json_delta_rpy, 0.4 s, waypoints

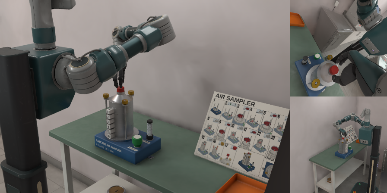R 418 -38 315, 0 0 -100, -92 -38 0, 42, tips 15 19 125, 24 75 125, 6 76 126, -10 43 58, -22 41 52. Base. Camera -692 -896 772, 78 51 -35, 55 -84 -1

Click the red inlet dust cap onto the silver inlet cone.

{"arm": {"position": {"x": 32.6, "y": 14.6, "z": 58.8}, "rotation": {"roll": 0.0, "pitch": 0.1, "yaw": 0.0}, "grip": 0.49, "thumb": {"thumb_x": 0.1, "thumb_y": -2.8, "thumb_z": 0.0}, "index": {"index_x": -0.2, "index_y": 2.5, "index_z": 0.0}, "middle": {"middle_x": 0.0, "middle_y": 1.6, "middle_z": -1.0}, "ring": {"ring_x": 0.0, "ring_y": -2.2, "ring_z": 7.6}, "little": {"little_x": 1.0, "little_y": -1.2, "little_z": 6.6}}, "base": {"forward": 0.1, "left": 0.0, "turn_left": 0.0}}
